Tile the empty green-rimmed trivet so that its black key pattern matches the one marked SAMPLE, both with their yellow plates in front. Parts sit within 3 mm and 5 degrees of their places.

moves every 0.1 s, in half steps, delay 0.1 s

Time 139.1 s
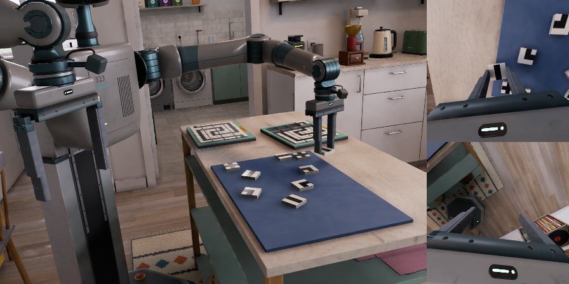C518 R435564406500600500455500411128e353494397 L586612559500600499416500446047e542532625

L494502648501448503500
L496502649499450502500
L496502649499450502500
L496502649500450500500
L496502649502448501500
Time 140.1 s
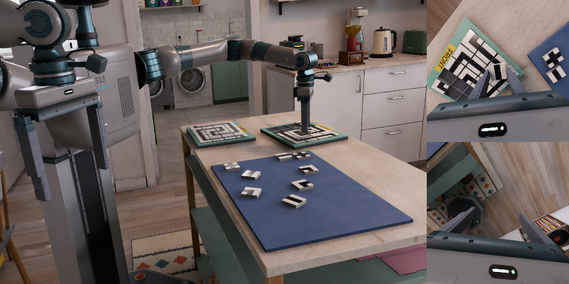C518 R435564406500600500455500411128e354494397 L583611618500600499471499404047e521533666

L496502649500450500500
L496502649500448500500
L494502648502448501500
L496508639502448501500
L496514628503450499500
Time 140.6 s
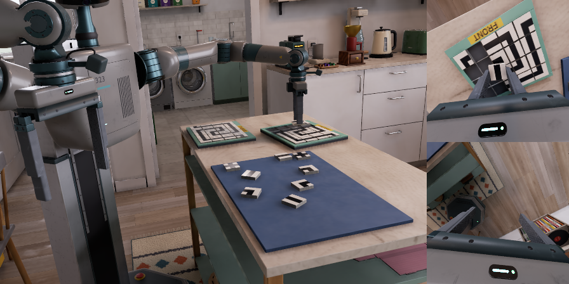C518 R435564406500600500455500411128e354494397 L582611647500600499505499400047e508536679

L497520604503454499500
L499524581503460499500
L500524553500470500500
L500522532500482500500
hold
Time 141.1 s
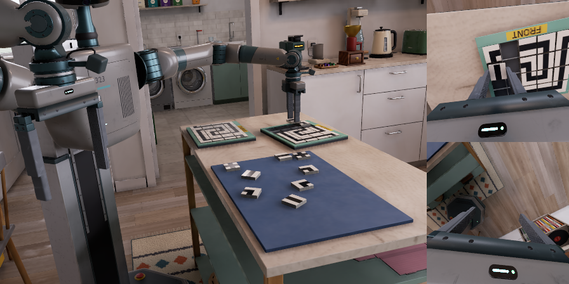C518 R435564406500600500455500411128e354494397 L581615665500600499532499405047e502538684

hold
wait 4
L502502497
L501500496
hold
hold
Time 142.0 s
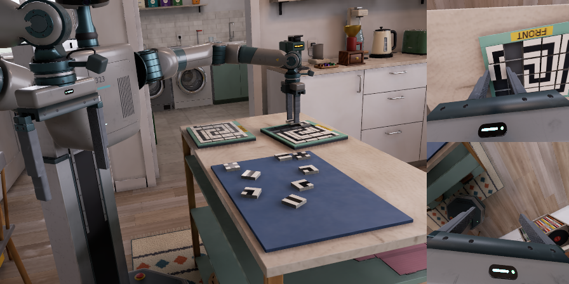C518 R435564406500600500455500411128e354493397 L581616666500600500535499406047e502538684

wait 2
L499510497
L498520496502498501500
L498524496
L499524497
L501520498
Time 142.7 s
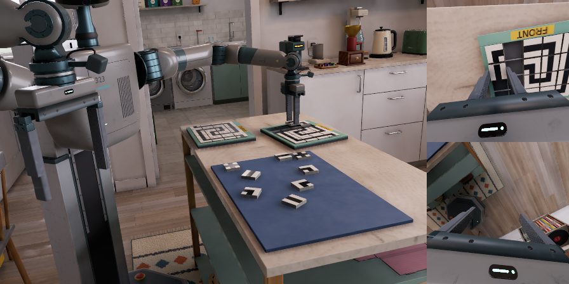C518 R435564406500600500455500411128e354493397 L580618666500600500535500406047e502538684

L503516499500500500513
L503510499
hold
hold
L501500498
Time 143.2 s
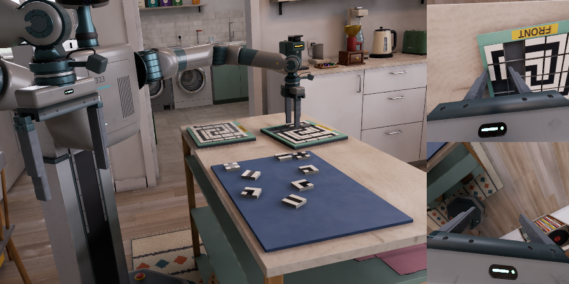C518 R435564406500600500455500411128e354493397 L580620666500600500535500406060e502539684

L501488498
L501474496
L498466482
L491464463500502500500
L482468433
L474476406e486492510
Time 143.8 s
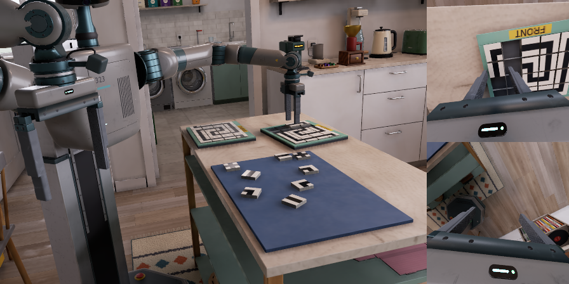C518 R435564406500600500455500411128e354493397 L580616664500600500535500406060e501538684

L468486382502504501500e495492504
L466494368e499490497
L461500361499504502500e508492491
L461502358e514492486
L461502358499504502500e522490481
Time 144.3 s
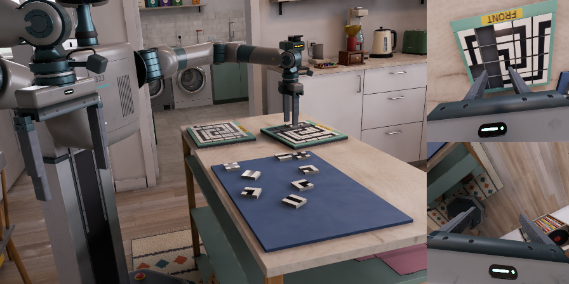C518 R435564406500600500455500411128e354493397 L574612642500600501533501406060e504536682

L461502358e528486476
L459502357
L459502357499502502500
L459504357499504502500
L459504360
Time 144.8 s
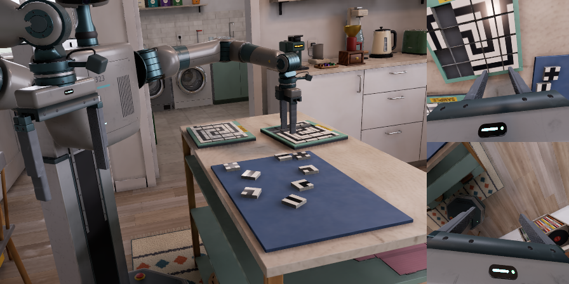C518 R435564406500600500455500411128e354493397 L566612614500600501531501405060e513534675

L461504358497504501500
L461504361e552488436
L462510366499504502500e552488434
L464516377e550488430
L472522399500504500500e539496442
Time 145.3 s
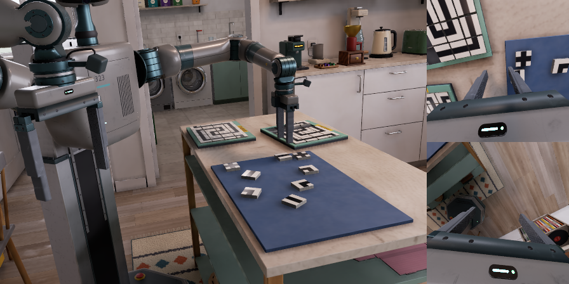C518 R435564406500600500455500411128e354493397 L558612587500600501529501404060e525532661

L479526421e528500454
L487526448e516500472
L494524469
hold
hold
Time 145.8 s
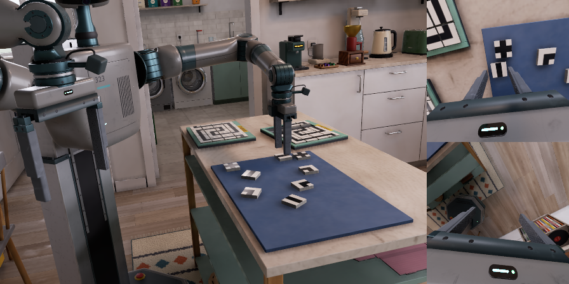C518 R435564406500600500455500411128e354493397 L553616572500600501528501404060e532532649

hold
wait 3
L502504501
L503504502
hold
hold
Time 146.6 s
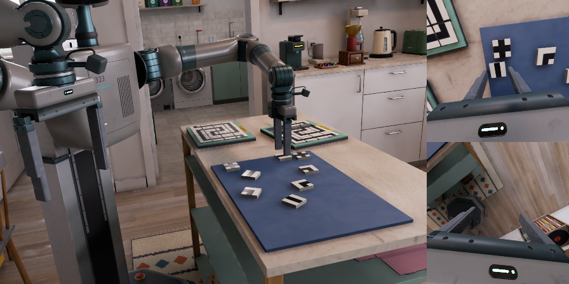C518 R435564406500600500455500411128e354493397 L553617571500600501528500404060e533532649

L503504499
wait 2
L503516499499502502500
L503526499
L504528501
L506524499
hold
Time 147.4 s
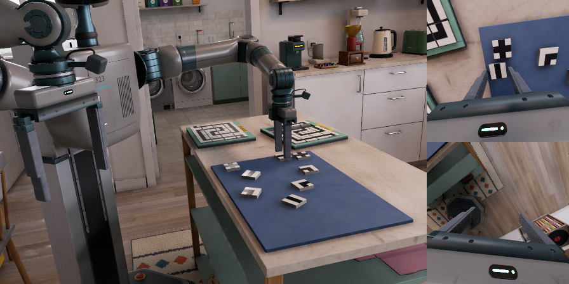C518 R435564406500600500455500411128e354493397 L553620572500600500527500404060e533534649

hold
hold
L500504500500500500460
L500504500500500500460
L503504499500500500460
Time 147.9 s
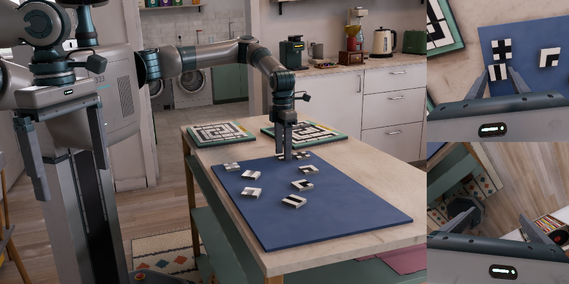C518 R435564406500600500455500411128e354493397 L554621571500600500527500404047e533534649

L503504499500500500490
L503500499500500500490
L503488499500500500490
L503472502
L505462518
L508460539500498500500
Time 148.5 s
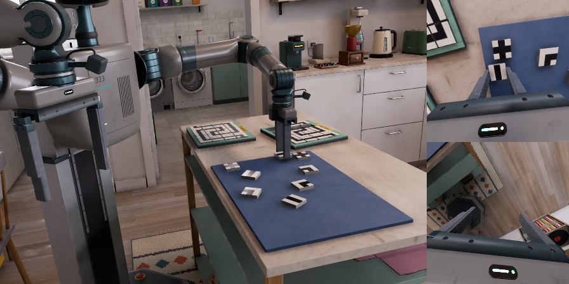C518 R435564406500600500455500411128e354493397 L554619572500600500527500404047e533534649

L514468572
L520476600499496502500
L525486625e423500607
L526492640500496500500
L526496648502496501500
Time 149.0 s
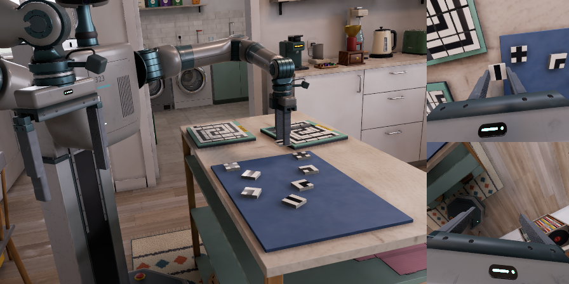C518 R435564406500600500455500411128e354493397 L556613588500600499528499404047e525533661

L526500652502496501500
L526500652502496501500
L527500650
L527498650501496498500
L526498652503496499500
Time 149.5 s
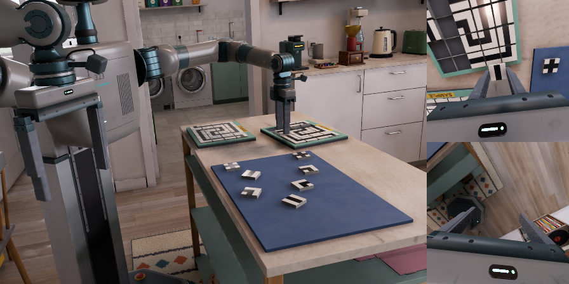C518 R435564406500600500455500411128e354492397 L561612618499600499531499405047e510535678

L527498653503496499500e415520561
L527500650502496501500e421520553
L527506643500496500500e428520546
L523512631500496500500
L520520607
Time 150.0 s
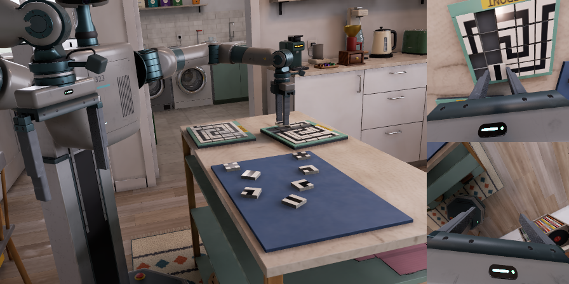C518 R435564406500600500455500411128e354493397 L566612647499600499533499406047e497538687

L514526584503496499500
L511526556
L508522532
hold
hold
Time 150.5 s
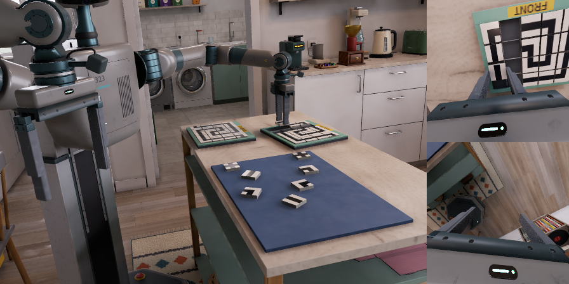C518 R435564406500600500455500411128e354493397 L568616661499600500535500406047e493539690

L502504501
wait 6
L501502496
hold
hold
hold
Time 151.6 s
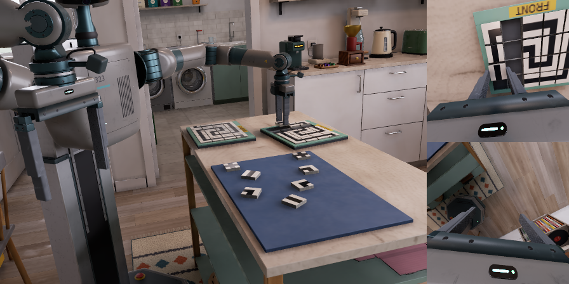C518 R435564406500600500455500411128e354493397 L568616661500600500535500406047e493539690

hold
L503510499
L503516499
L503522499
L503522499
L503520499
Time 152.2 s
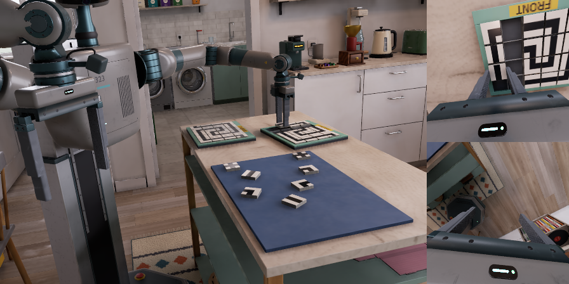C518 R435564406500600500455500411128e354493397 L568618661499600500535500406047e493539690

L503516499501500498513
hold
hold
hold
L501500498
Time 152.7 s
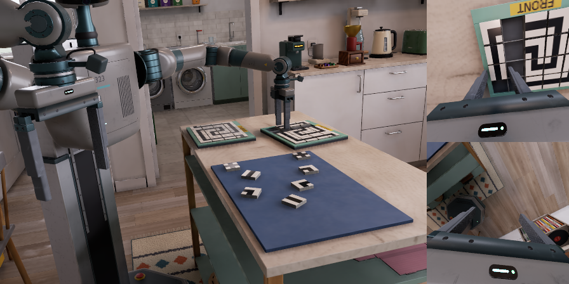C518 R435564406500600500455500411128e354493397 L568620661500600500535500406060e493539689

L501488498
L502474494500502500500
L502464479500510500500
L499464458500520500500
L496468427499530502500
L494476397499536502500
